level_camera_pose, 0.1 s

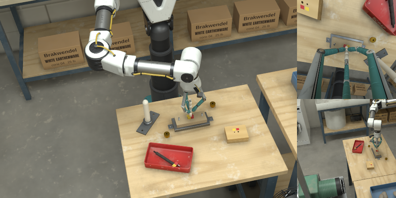R 61 1425 1245, -2 100 1, -99 -2 13, 8, tips 0 -10 199, 9 6 199, -9 6 199. Camera 1519, -6 73 68, 100 8 0
R515856561498600501401498513008t500500500i500500500m500500500

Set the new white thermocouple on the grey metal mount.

R515857561498600501401498513010t500498500i501501500m499501500
